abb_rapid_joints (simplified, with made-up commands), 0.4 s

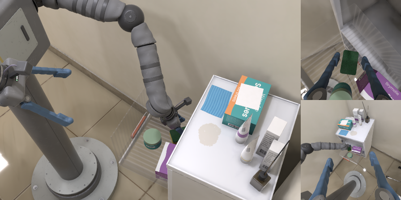R joints 83 61 -33 141 -119 113 22, 390 -179 1230, 54 41 -73, 42 -89 -19, 124. L joints 78 9 -130 65 -133 61 95, 641 140 670, 36 23 -90, 53 -85 0, 76. Camera 770 -556 1852, -22 55 -81, 95 30 -5
T_ROB_R: MoveAbsJ [82.7,60.8,-33.2,141.0,-119.0,113.2,22.0], v10, fine, tool0;
T_ROB_R: g_MoveTo 124.0;
T_ROB_L: MoveAbsJ [77.7,9.3,-129.6,65.4,-133.1,61.0,95.2], v10, fine, tool0;
T_ROB_L: g_MoveTo 75.5;

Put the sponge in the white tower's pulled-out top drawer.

T_ROB_L: MoveAbsJ [92.9,14.0,-129.9,86.0,-131.5,70.1,97.9], v300, fine, tool0;
